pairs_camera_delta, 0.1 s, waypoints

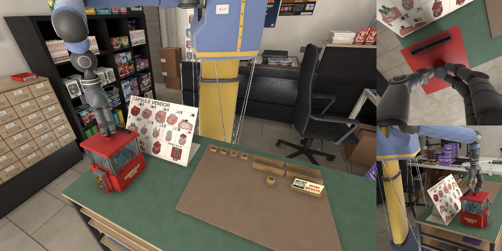R -335 11 697, 3 86 51, 60 39 -70, 20, tips 0 -22 176, 15 22 177, -15 20 178. Base. Camera 650, -2 -84 -55

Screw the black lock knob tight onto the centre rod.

position x=+1 y=+0 z=+0 rotation rx=+0.8 ry=+27.1 rz=+17.6 grip=-14 thumb thumb_x=+0 thumb_y=+16 thumb_z=-6 index index_x=+0 index_y=-15 index_z=-5 middle middle_x=+0 middle_y=-12 middle_z=-4 | base forward=+0 left=+0 turn_left=+0.0
